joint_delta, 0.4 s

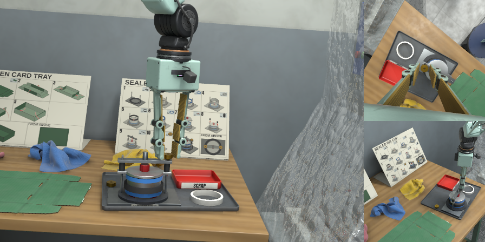R joints 43 45 89 0 46 -72, 660 -592 145, 0 0 -100, -48 88 0, 36. Torso joints 143. Camera -554 -596 451, 98 -2 -18, -1 -100 7

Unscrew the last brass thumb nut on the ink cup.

R500499501498500880500
